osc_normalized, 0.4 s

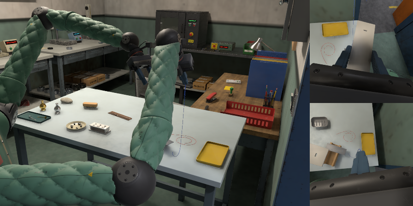R 850 89 380, 45 40 -80, 85 -45 26, 0. L 727 220 346, 39 -57 -73, -83 -56 0, 49. Camera 552 -936 676, 16 92 -35, 99 -16 3

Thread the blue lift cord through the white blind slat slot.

[-0.060, 0.083, 0.332, 0.316, 0.063, -0.329, 1.00, 0.107, -0.055, 0.264, 0.000, 0.000, 0.000, 0.16]
